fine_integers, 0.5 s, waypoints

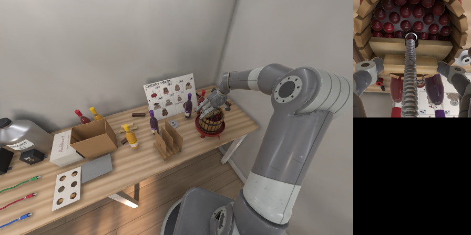R 677 160 200, 17 19 -97, -71 70 2, 83, tips 0 -57 176, 30 96 176, 0 50 178, -30 95 176. Base. Camera 13 182 841, 61 21 -76, 32 -95 0
67652,15969,19991,-11134,26848,1682,8328,0,-5696,17612,3034,9564,17624,0,4962,17778,-3034,9516,17632,0,0,0

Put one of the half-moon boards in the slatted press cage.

67864,15805,19919,-11140,26844,1693,6850,0,-3318,17374,3034,9531,17639,0,1430,17067,-3034,9509,17638,3,0,-1
